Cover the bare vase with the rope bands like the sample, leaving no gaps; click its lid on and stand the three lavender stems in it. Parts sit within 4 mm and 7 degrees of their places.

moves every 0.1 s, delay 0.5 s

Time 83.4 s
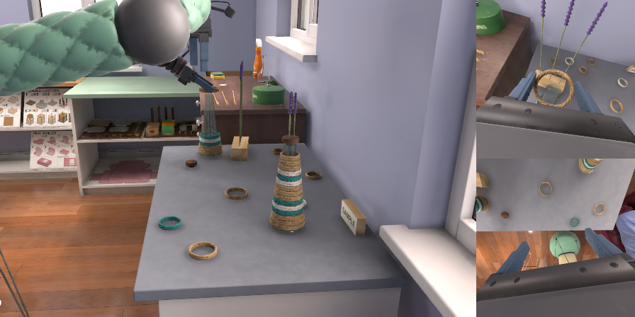C519 R475545558500600500530500405110e463510433 L478579670581557507509500400074e311540701

L500497497
hold
L499497497
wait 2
L499506499
L499515499
L499528499e509508499
L499538499e509510499
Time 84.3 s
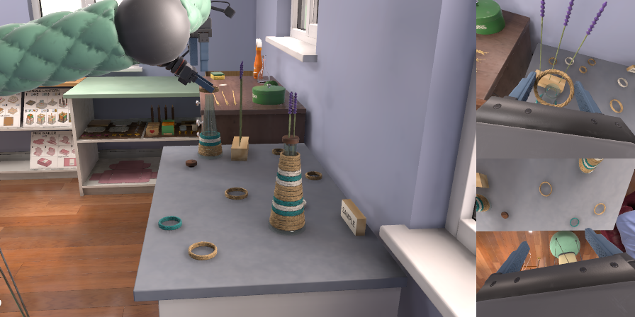C519 R475545558500600500530500405110e463510433 L478579669581558508509500400074e312540701

L499546499
L499549498
L499547499
L499545499
L499537499
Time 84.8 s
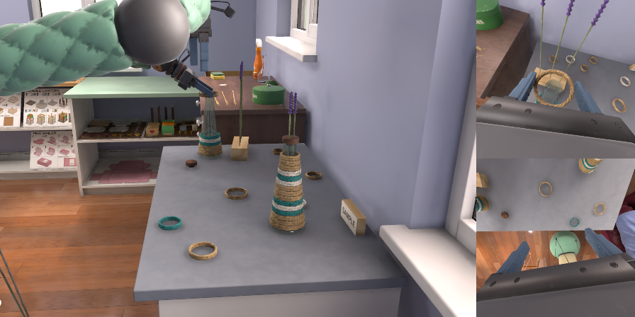C519 R475545558500600500530500405110e463510433 L478586670581558508509500400074e312542701

L499527498
L499517498
L499510498500500500517
L499503499
hold
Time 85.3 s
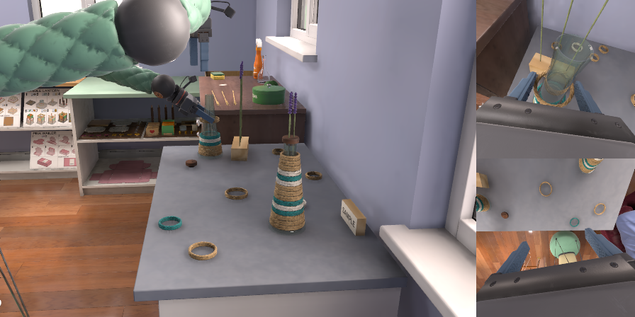C519 R475545558500600500530500405110e463510433 L478611670581558507509500400074e314550700

hold
hold
L500498499
hold
hold
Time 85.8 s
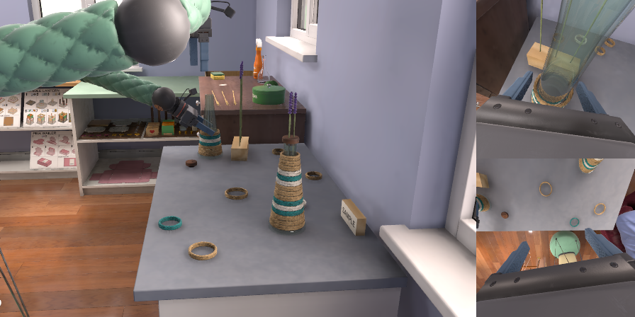C519 R475545558500600500530500405110e463510433 L478620669582557507509500400091e316554700

hold
L491493498
L483487496
L472479491
L466476482
L469479469
L478487457
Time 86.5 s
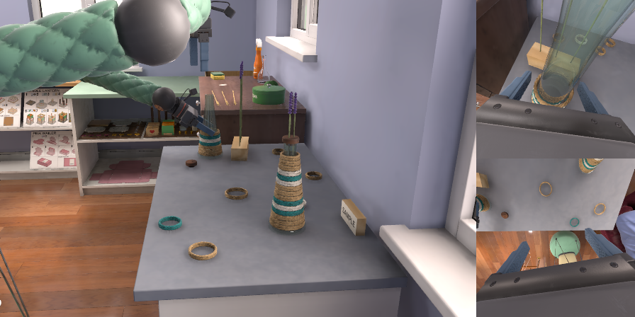C519 R475545558500600500530500405110e463510433 L478620670581558507509500400091e316554700

L492497448e519506498
L502505444e531510497
L511509444e542512495
L516512444500501500500
L520511447500502500500
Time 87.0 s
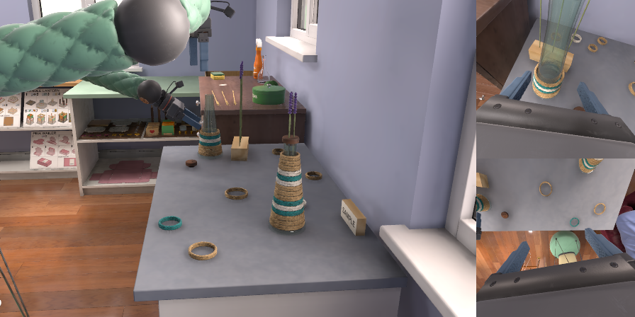C519 R474545557500600500530500405110e463510433 L465611663582557508509500400091e304551701

L522512449500503500500
L525512450500503500500
L528512451500504500500
L530511452501505499500
L530512453500505499500
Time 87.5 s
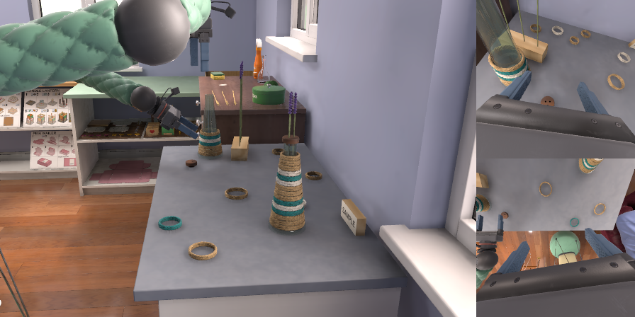C519 R475545558500600500530500405110e464510433 L465614639581558507509500400091e318555699

L531512452500506500500
L531510452500508500500
L529509453500509500500e545507476
L525509456500509500500
L521507462500508500500
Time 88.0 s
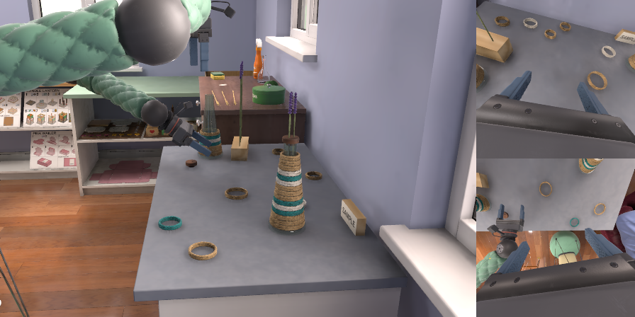C519 R475545558500600500530500405110e464510433 L480621611582557502502500400091e342564691

L518506467500508500500
L514504474500507499500
L510503479500505499500
L506502484500503500500
L505501489500503500500
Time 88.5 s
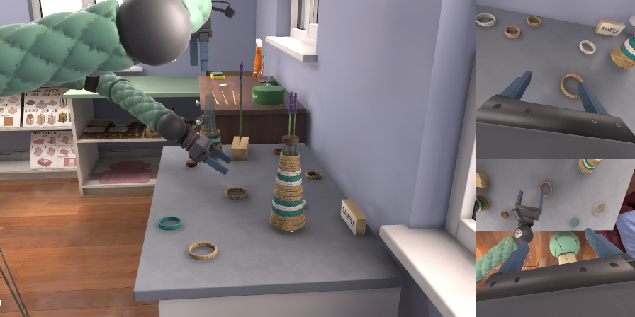C519 R475545557500600500530500405110e463510433 L495628587581558491489500401091e364569680

L503500493
hold
hold
hold
hold
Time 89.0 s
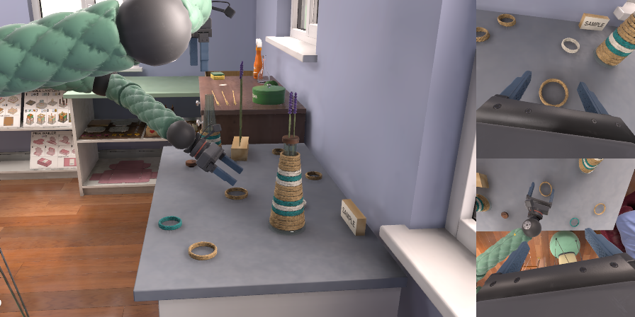C519 R475545558500600500530500405110e463510433 L502631575580557483479500402091e374571673

hold
hold
L499499500
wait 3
L499507499
L499515499
L499522499
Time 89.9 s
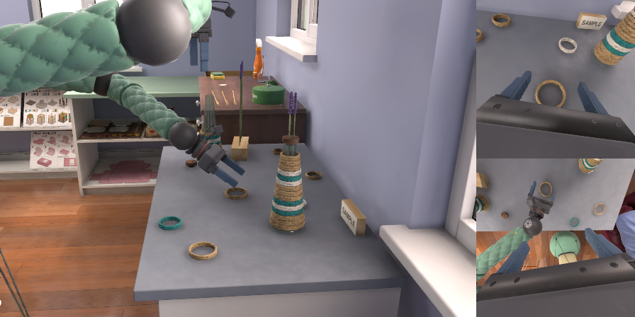C519 R475545557500600500530500405110e463510433 L503631573580557481477500403091e375571673

L500521499
L499517499
L499510499
L499504500
hold
hold
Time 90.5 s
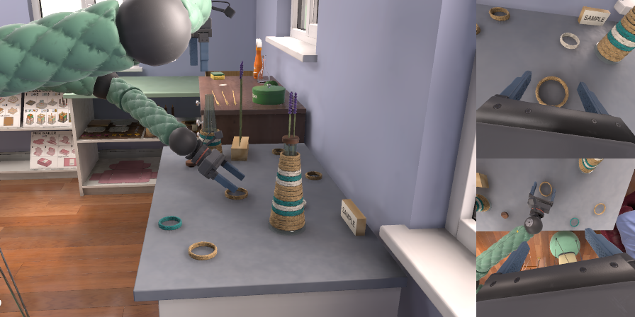C519 R475545557500600500530500405110e463510433 L503636573580557481477500403091e374574672

L499499499501500500472
hold
L500498499500500500500
L500498499
L499496499
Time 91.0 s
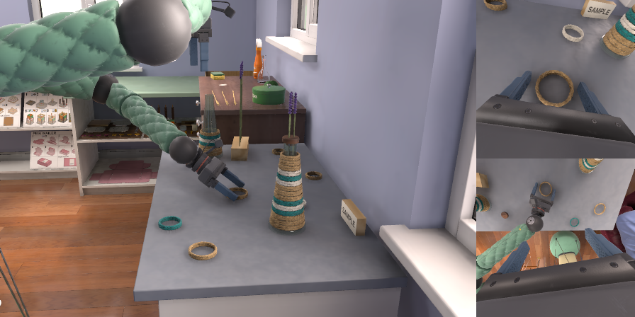C519 R475545557500600500530500405110e463510433 L503642573580557481477500403091e374578671

L499489499
L498479502
L496468512500499500490
L492461524500498500500
L490459534500498500500
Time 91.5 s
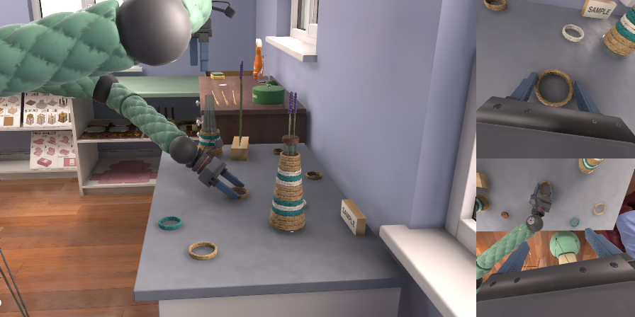C519 R475545557500600500530500405110e463510433 L503643573580557481477500403071e374578671

L488460539500497500500
L488462542500497500500
L488462543500497500500
L488463542500497500500
L488462542500497500500
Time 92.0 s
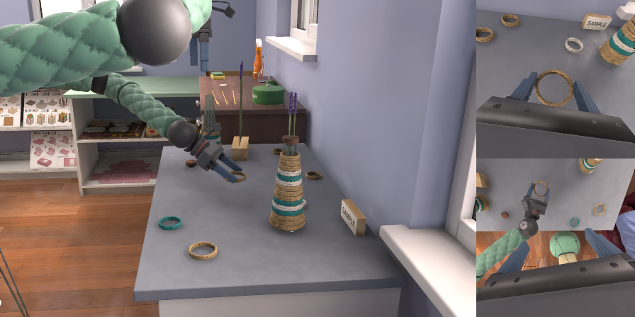C519 R475545557500600500530500405110e463510433 L501629580580557483479500402071e371570675

L488462542500497501500
L487461542500496501500
L487461542501496500500
L488462543501497500500
L488464544500497500500
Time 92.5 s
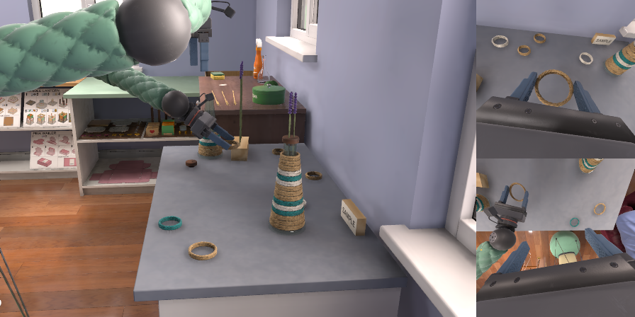C519 R475545558500600500530500405110e463510433 L495610602581557487484500401071e356555687

L487466545500496500500
L486471548500496500500
L485474551500496500500
L485482550500496500500
L486487549501496500500e477494504
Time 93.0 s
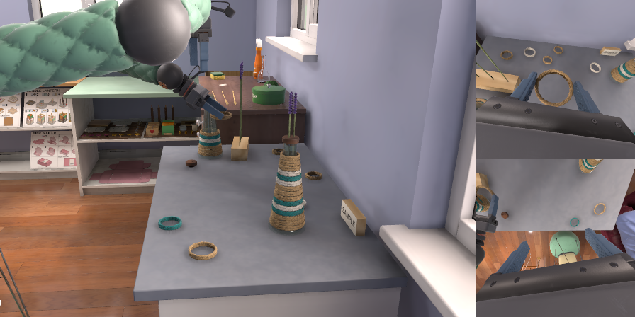C519 R474545558500600500530500405110e463510433 L489591625581557492490500400071e339543695

L488494541501497500500
L490497535500498500500
L492500527500498500500
L494501520
L495501514501498500500
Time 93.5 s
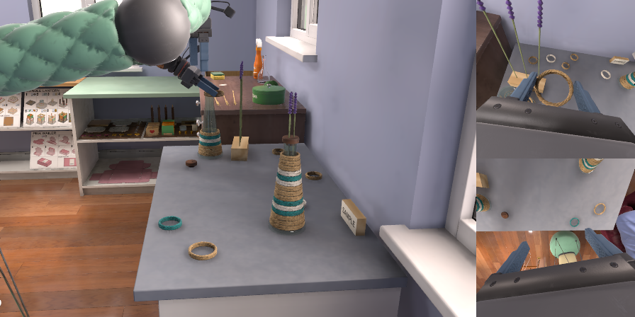C519 R474545558500600500530500405110e463510433 L483579651582557497497500400071e322537699

L496501510
hold
L499499501
hold
L499498499
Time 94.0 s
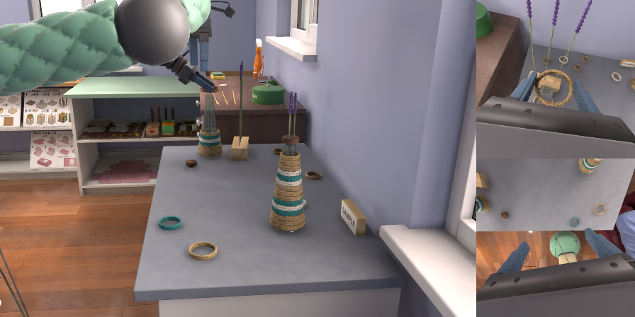C519 R475545558500600500530500405110e463510433 L479579666582557500500500400071e312537701

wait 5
L500498498
hold
L499498498
hold
hold
L499505498
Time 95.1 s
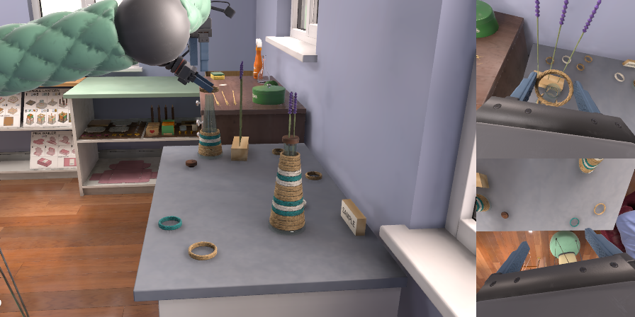C519 R475545558500600500530500405110e463510433 L478579670582557502502500400071e310537701

L499514498
L498526499
L498534499
L498543499
L499546499e514515498
L499545499e515513498
L499540498e514513498
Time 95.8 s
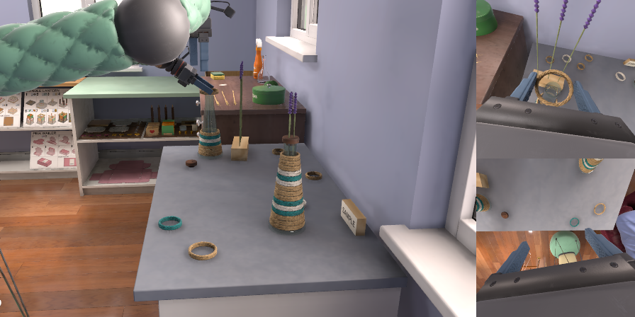C519 R474545557500600500530500405110e463510433 L478582669582557502502500400071e311538701

L499532498e512516498
L499524499
L499515499
L499508499500500500517
L499502498
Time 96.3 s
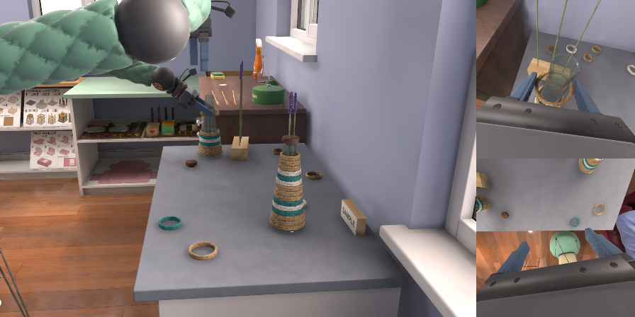C519 R475545558500600500530500405110e464510433 L478604670582557502502500400071e313544701

hold
hold
hold
hold
L492493499
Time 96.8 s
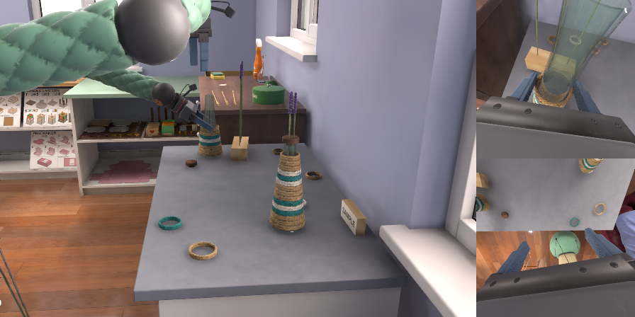C519 R474545558500600500530500405110e463510433 L478616670582557502502500400072e315549700

L483486497
L471479492
L465476482500501500500
L467478468500502500500
L475485454500503500500
L486494445500504500500
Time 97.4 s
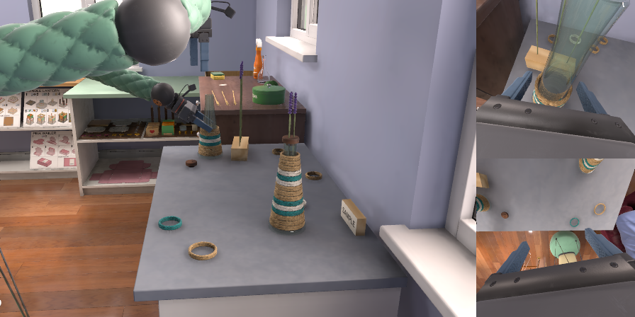C519 R475545558500600500530500405110e463510433 L476616669582557501502500400088e314549700

L495500442500505500500
L501505440499505500500e530508498
L503506440500505500500e536507497
L505506440500505500500
L506508441500506500500
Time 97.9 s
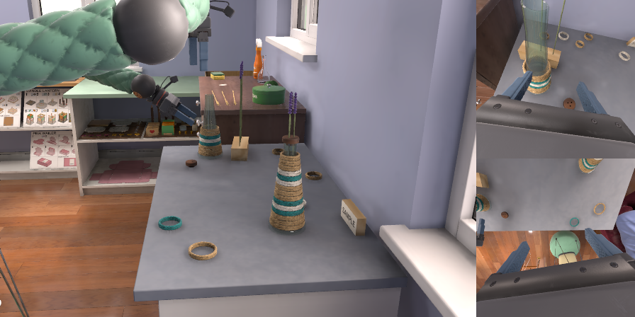C519 R474544557500600500530500405110e463510433 L461606655582557499499500400088e301547701

L508508440500506500500
L508509441500506500500
L509508440500507500500
L509508442500507500500
L509507442500508500500
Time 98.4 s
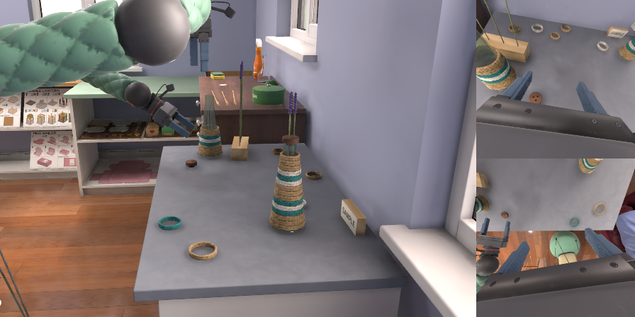C519 R475545558500600500530500405110e464511433 L461609628582557493491500400088e314550700

L508507440500508500500
L508507440500509500500
L509507441500509500500
L509507441500509500500e546508478
L508507441500510500500
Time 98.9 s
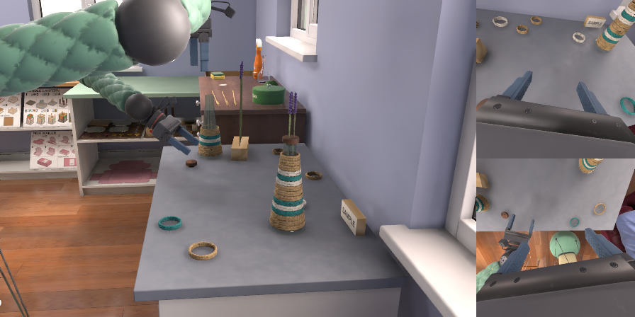C519 R475545558500600500530500405110e464510433 L466615595580557482478500402088e335557695

L508506441500510499500
L508506442500510500500
L508507439500511500500
L509506440500511500500
L508508440500511500500
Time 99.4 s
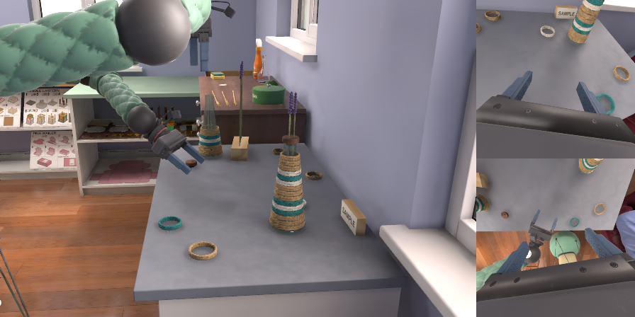C519 R475545558500600500530500405110e463510433 L470619567576558471465500406088e358564685

L508507441500510500500
L507507442500510500500
L507507443500510500500
L506507443500511500500e535503460
L506507448500510500500e531502462
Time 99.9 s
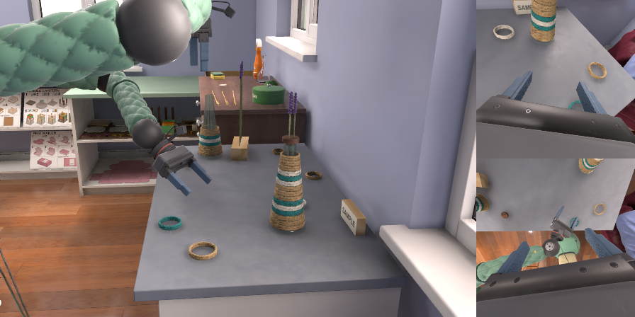C519 R475545557500600500530500405110e464510433 L475624534569557456446500416088e380567670

L505505455500508500500e527499466
L504504463500507500500e522497471
L502503471500506499500e517498476
L502502479499504499500e513497481
L500501485500503500500e510497486
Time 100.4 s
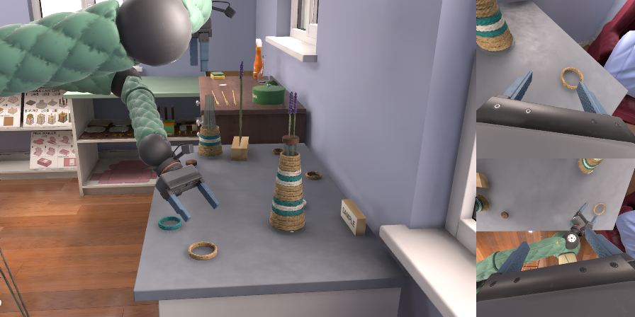C519 R475545557500600500530500405110e463510433 L479628504560558444431500427088e399568650

L500499490500502500500e508497488
L500499494
hold
hold
hold
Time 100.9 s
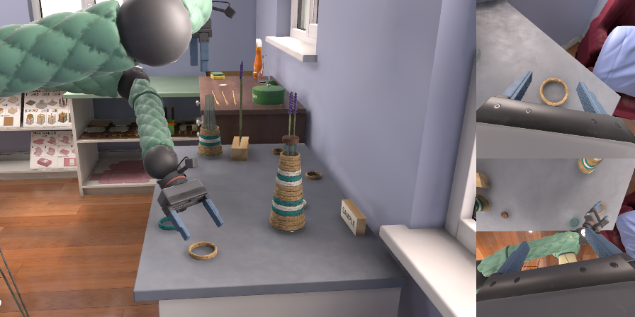C519 R475545557500600500530500405110e463510433 L481631488554557438424500435088e409568637

L498499500
hold
L498499501
L498499502
hold
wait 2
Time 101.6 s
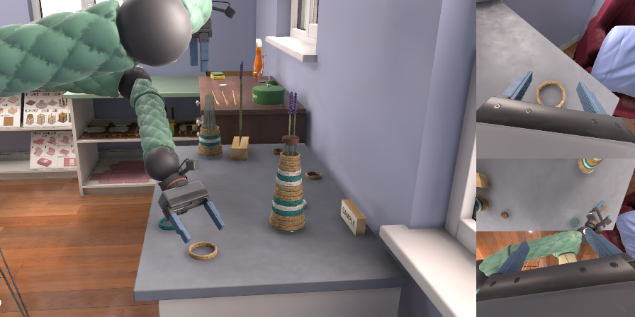C519 R475545557500600500530500405110e463510433 L482631485553557437423500436088e411567634

L498506500
L498515501
L498522501
L499521501
L499518500
L499510500
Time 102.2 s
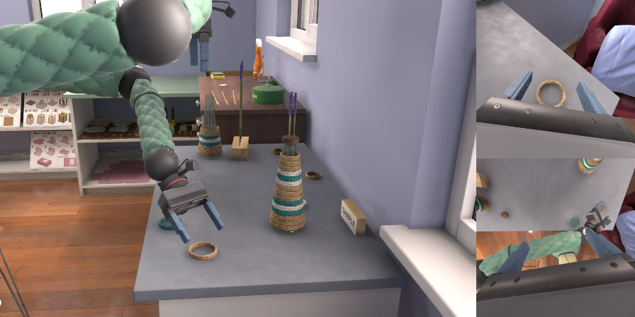C519 R475545557500600500530500405110e463510433 L481631486553557437423500436088e411567634

L498504500
hold
hold
L499499501500500500472
hold
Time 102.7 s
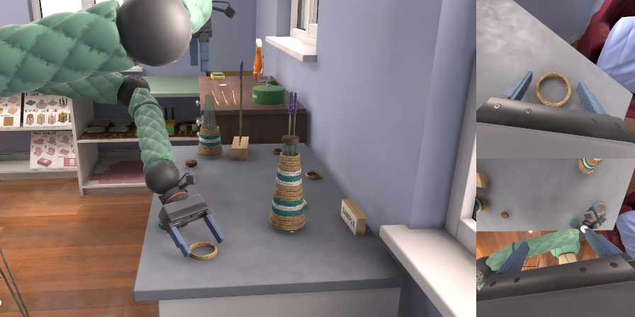C519 R475545557500600500530500405110e463510433 L481641486553557437424500436088e409575633

hold
hold
hold
hold
L498494500
L498487501
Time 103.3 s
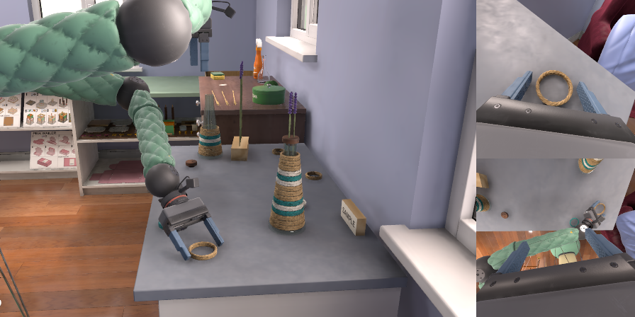C519 R475545557500600500530500405110e463510433 L481643486553557437423500436082e409576633

L499480510500499500500e498490508
L498477523500497500500e492488518
L498475538500494500500
L498473547500493500500
L498474553500492500500
L498476554500492500500
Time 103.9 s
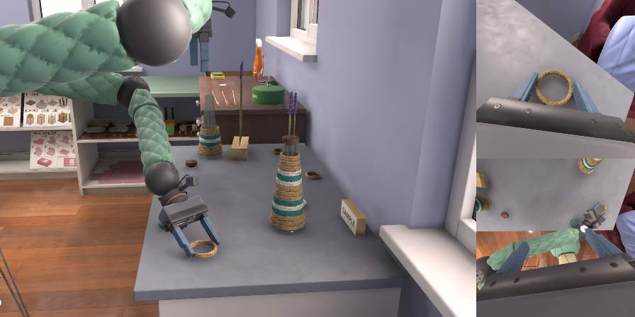C519 R475545557500600500530500405110e463510433 L481641486553557437424500436068e409574633

L498477556500491500500e470488537
L498478554500491500500
L498478555500491500500
L498478555500491500500
L498479556500491500500
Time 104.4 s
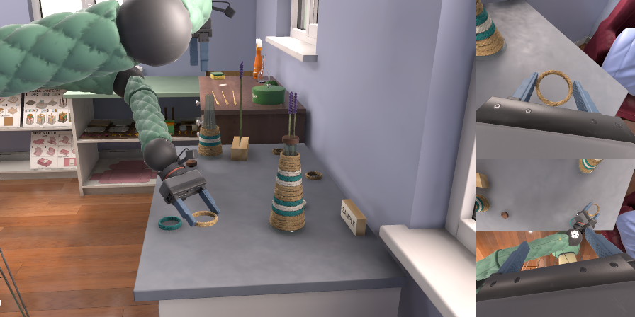C519 R475545557500600500530500405110e463510433 L481629505559558443430500428068e401566649

L498479555500492500500
L498478556500492500500
L498478555500491500500
L498479554500491500500
L498479554501491500500
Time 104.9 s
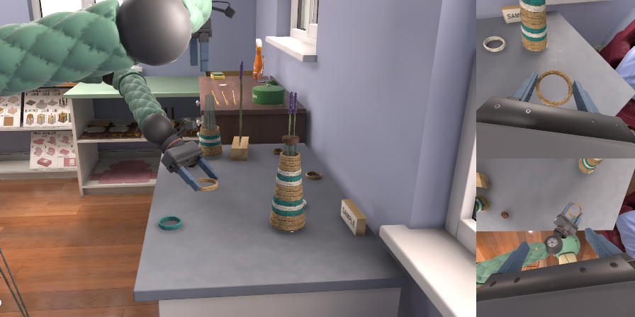C519 R475545557500600500530500405110e464510433 L481617534567557453443500418068e384559668

L498479554501491500500
L498478555500491500500
L497478555500491500500
L497478554500492500500
L498479554500492500500
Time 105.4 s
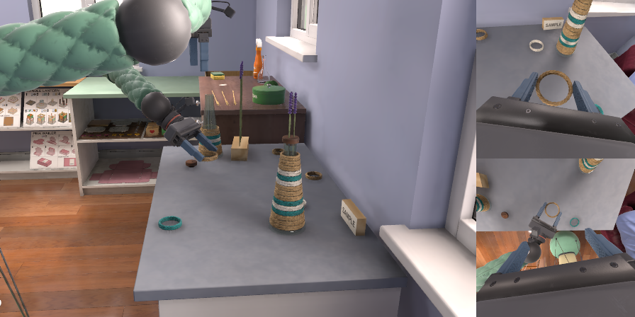C519 R474545558500600500530500405110e463510433 L480607563574557464456500410068e366550682

L498478555500491500500
L498479555501491500500
L498478556501491500500
L497480555500492500500
L497479556500492500500
